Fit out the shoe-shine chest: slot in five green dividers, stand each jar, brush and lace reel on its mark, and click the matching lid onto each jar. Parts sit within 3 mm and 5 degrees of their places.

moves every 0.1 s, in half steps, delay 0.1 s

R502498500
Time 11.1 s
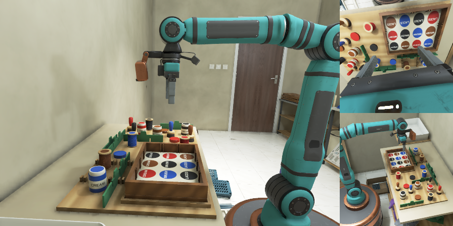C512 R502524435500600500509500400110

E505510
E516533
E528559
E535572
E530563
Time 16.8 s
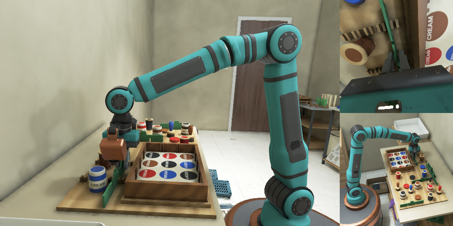C512 R463581413500600500600500496017

R502504500
hold
R502498500500500500483
hold
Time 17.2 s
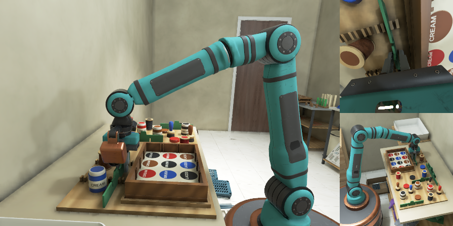C512 R463582413500600500600500496017

hold
hold
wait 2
R502476500
R502450500
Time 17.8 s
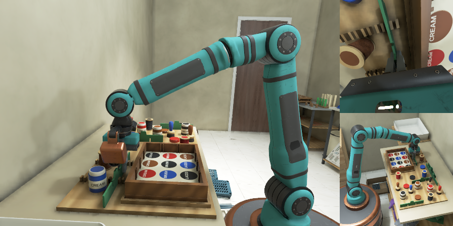C512 R463582413500600500600500496005

R506416502
R514398506
R540400513498500502500
R569416522
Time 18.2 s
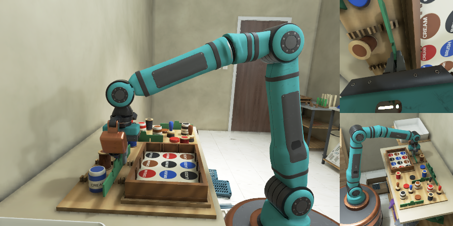C512 R464570413500600500600500496005

R595442529496500500500
R611466534
R617490536496500498500
R617504536
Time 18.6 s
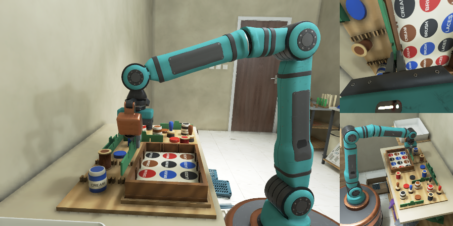C512 R476562417499600498600501496005

R595516529498500500500
R567522520
R536518511
hold
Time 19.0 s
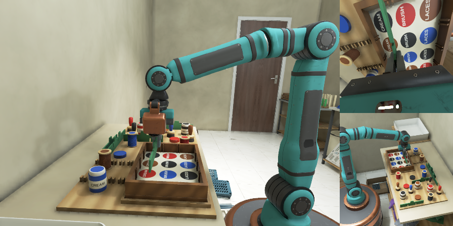C512 R493564422499600497600501497005

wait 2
R502498500
hold
R502502500
R502506500
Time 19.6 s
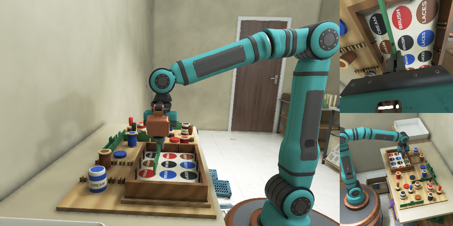C512 R494565423500600497600500496005

R502512500
R502514500
R502514502
R502510504
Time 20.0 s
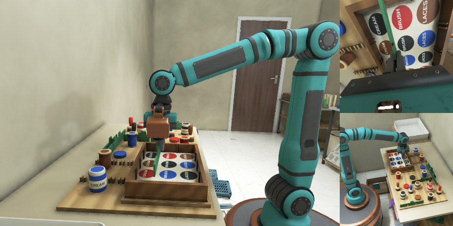C512 R494567423500600497600500496005

R502508504
R502506504502500500500
R502506502
R502508502504500500500
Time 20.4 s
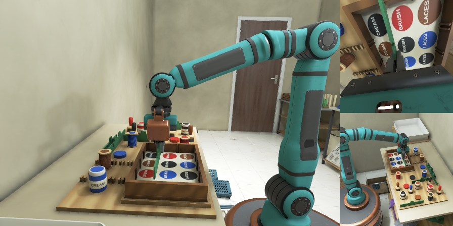C512 R495568423500600497600500497005

R502508500
hold
hold
hold
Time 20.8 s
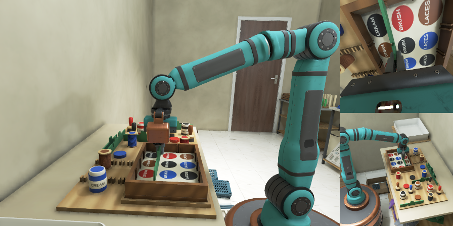C512 R495570423500600499600500496005

hold
R500512500
R500526500
R500534500502500498500
R502532500
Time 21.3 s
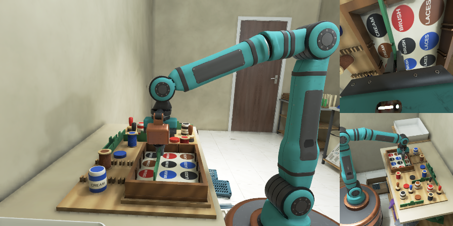C512 R494573423500600499600500496005

R502524500
R502516500
R502508500
hold
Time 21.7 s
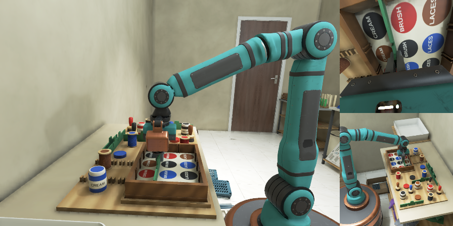C512 R494577423501600500600499497005

hold
hold
hold
R502500500
R502502500
hold
hold
R502498500
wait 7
R502498500500500500513
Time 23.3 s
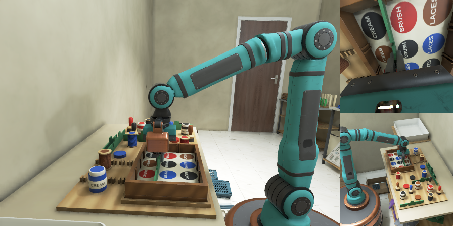C512 R494577423501600500600499497005

hold
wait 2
R502492500
R502472502
R500444502
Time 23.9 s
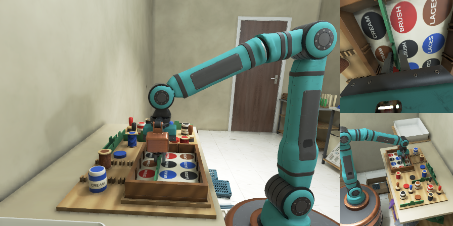C512 R495577423501600500600499497018

R498410504
R492388512
R475392539
R456410570
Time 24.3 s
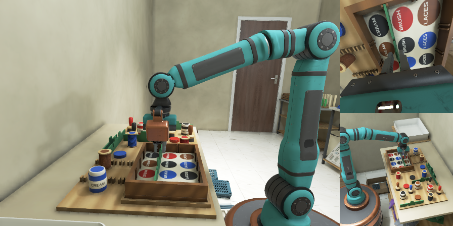C512 R494563424500600500600500497018

R437438596500500500500
R428460610
R424476617
R424486619
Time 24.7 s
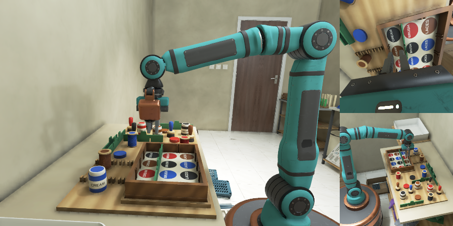C512 R485554436501600500600499497018

R422492621
R422496621
R422498621
R422500619
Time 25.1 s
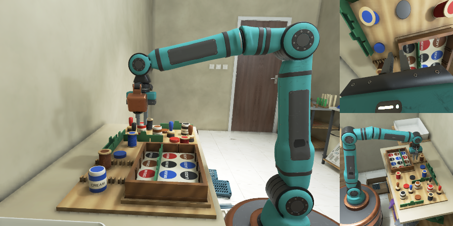C512 R471552457501600499600499497018

R422502619500498502500
R422506619
R424510618
R423516618
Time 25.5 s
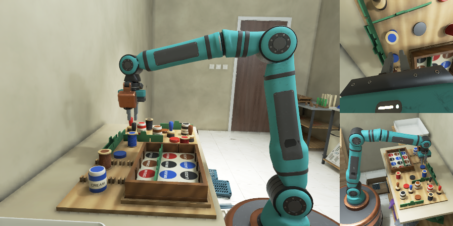C512 R460552474500600499600500497018

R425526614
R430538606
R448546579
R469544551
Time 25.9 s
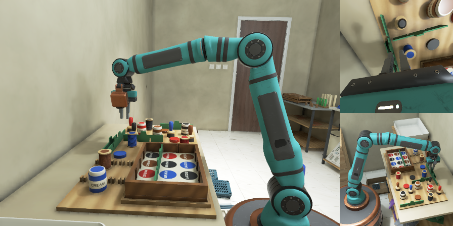C512 R447556493500600499600500497018

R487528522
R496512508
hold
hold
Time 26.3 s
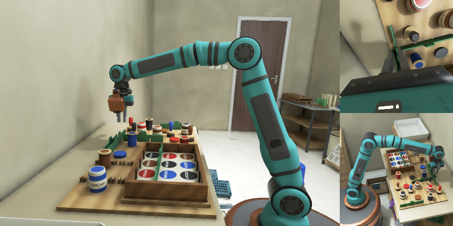C512 R443562500500600499600500497018

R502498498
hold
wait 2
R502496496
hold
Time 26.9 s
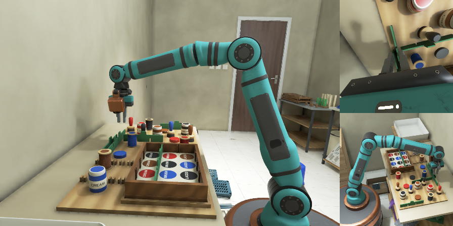C512 R443562500500600499600500497018

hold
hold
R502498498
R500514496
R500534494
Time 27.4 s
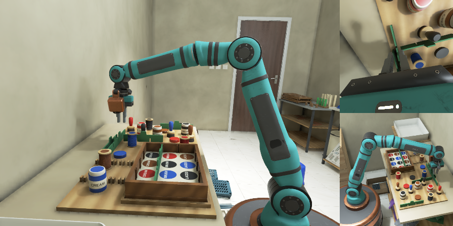C512 R443563499500600499600500497018

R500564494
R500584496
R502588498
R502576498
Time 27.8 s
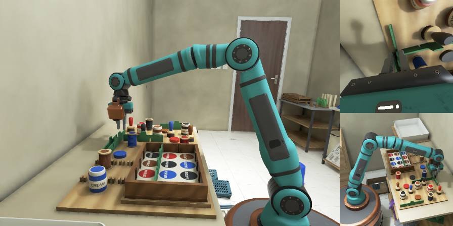C512 R443575499500600499600500497018

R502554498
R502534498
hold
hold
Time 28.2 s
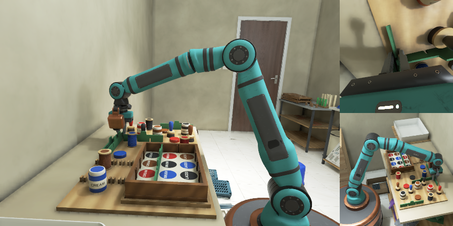C512 R443582499500600499600500497018

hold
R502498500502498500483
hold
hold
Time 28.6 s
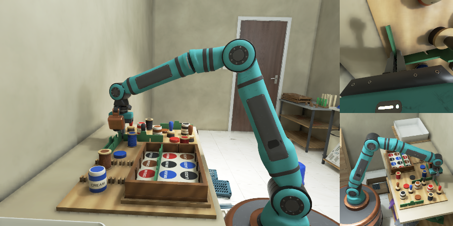C512 R443583499500600500600500498005

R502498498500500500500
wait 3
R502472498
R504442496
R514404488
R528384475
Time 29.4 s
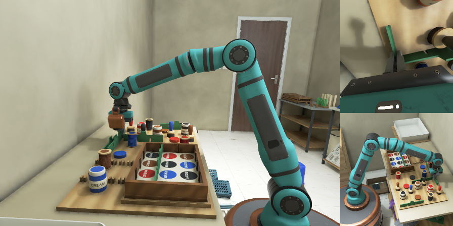C512 R443578498500600500600500498005

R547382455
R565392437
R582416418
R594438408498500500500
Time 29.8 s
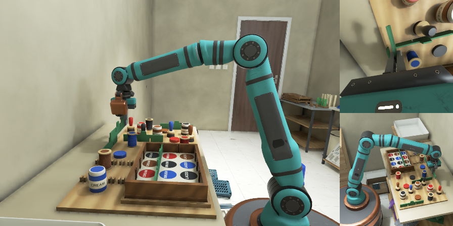C512 R448562493500600500600500498005

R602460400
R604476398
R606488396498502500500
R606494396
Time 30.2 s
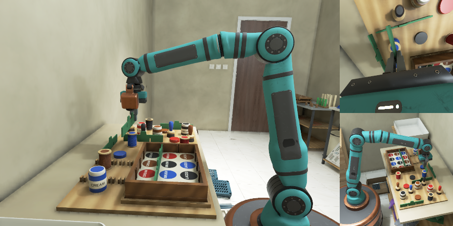C512 R464554478500600499600500498005

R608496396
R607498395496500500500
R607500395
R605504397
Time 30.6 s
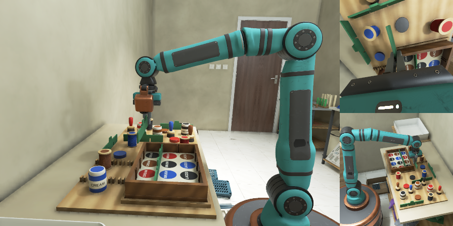C512 R481554461499600499600501497005

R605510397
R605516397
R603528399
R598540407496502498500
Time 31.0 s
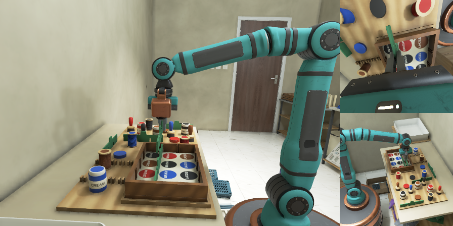C512 R497556445499600498600501497005

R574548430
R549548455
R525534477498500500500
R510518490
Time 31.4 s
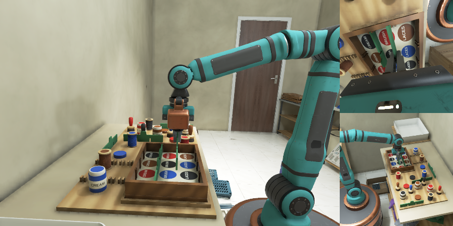C512 R511564432500600497600500496005

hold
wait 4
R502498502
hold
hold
